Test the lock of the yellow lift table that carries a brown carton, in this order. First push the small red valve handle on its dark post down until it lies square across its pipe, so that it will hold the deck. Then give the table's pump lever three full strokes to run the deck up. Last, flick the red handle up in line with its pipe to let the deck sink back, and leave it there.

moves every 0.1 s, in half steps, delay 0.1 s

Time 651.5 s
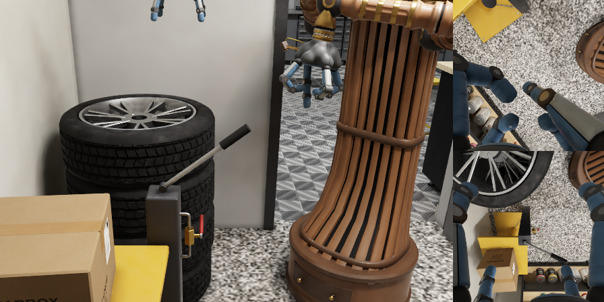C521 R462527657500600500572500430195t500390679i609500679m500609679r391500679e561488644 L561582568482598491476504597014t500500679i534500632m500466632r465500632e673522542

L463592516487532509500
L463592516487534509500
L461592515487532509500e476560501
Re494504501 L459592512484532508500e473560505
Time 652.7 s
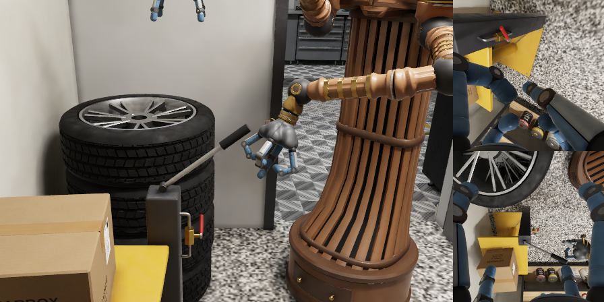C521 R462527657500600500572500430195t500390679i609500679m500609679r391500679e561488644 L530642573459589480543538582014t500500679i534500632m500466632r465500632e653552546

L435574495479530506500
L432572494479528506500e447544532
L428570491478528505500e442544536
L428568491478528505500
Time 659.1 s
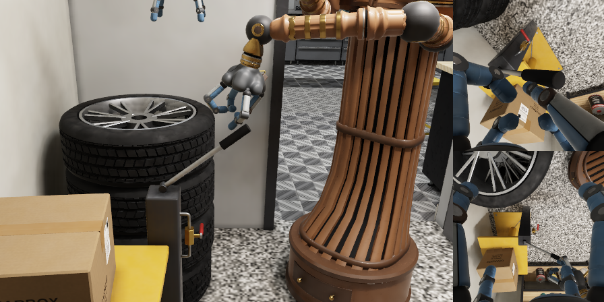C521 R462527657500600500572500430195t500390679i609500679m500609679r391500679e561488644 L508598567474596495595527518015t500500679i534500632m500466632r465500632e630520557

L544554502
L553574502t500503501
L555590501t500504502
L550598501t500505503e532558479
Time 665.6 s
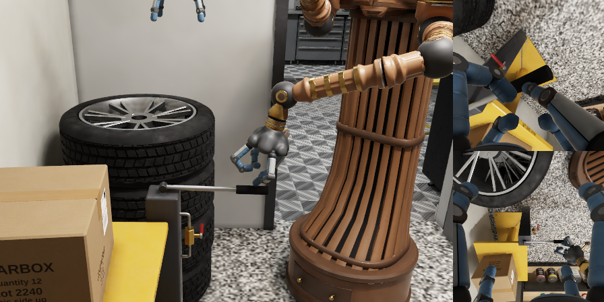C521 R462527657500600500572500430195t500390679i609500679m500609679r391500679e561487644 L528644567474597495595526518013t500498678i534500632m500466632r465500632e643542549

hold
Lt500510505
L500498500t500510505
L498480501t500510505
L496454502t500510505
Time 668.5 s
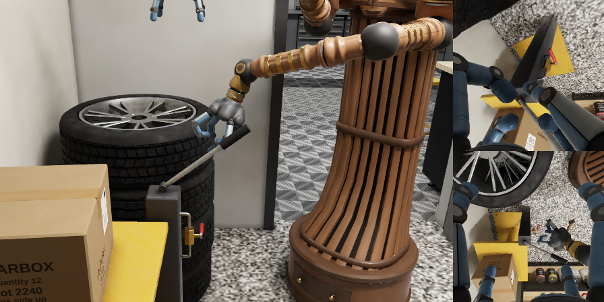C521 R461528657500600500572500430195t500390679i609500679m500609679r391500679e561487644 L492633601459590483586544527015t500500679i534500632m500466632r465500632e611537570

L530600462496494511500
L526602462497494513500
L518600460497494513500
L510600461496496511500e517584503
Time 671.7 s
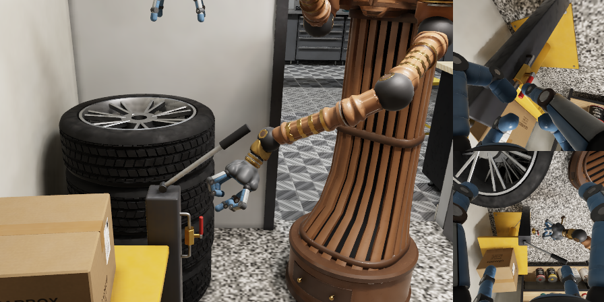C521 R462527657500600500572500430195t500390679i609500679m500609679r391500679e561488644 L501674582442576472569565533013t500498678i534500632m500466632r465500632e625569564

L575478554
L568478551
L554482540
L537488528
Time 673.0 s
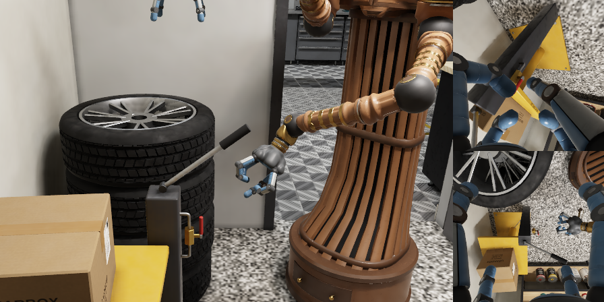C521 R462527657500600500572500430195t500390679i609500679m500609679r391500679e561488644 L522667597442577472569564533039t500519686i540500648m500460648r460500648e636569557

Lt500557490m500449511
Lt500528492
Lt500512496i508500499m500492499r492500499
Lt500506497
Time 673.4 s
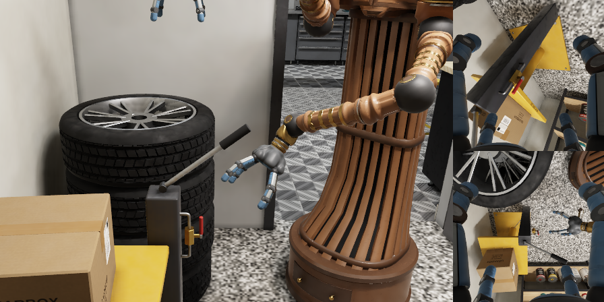C521 R462527657500600500572500430195t500390679i609500679m500609679r391500679e561488644 L522667597442577472569564533191t500604682i607500680m500393680r394500680e636569557

Lt500505498
hold
Lt500500499
Lt500499500
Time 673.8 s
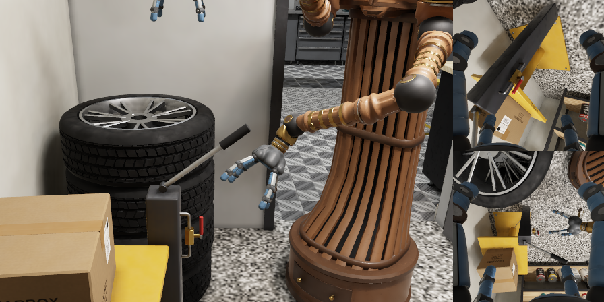C521 R462527657500600500572500430195t500390679i609500679m500609679r391500679e561488644 L522667597442577472569564533195t500611679i610500679m500391679r390500679e636569557

Lt500499500
hold
hold
hold
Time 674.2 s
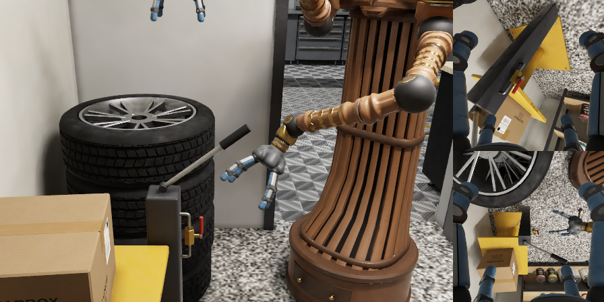C521 R462527657500600500572500430195t500390679i609500679m500609679r391500679e561488644 L522667597442577472569564533195t500610679i610500679m500391679r390500679e636569557

hold
hold
hold
hold
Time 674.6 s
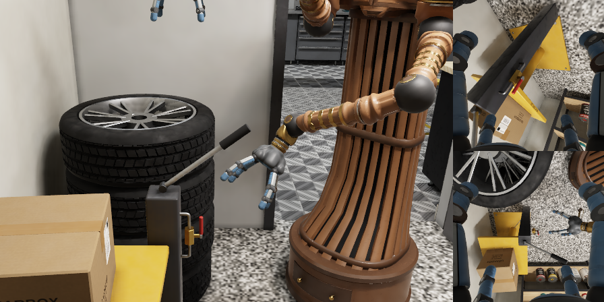C521 R462527657500600500572500430195t500390679i609500679m500609679r391500679e561488644 L522667597442577472569564533195t500610679i610500679m500391679r390500679e636569557

done
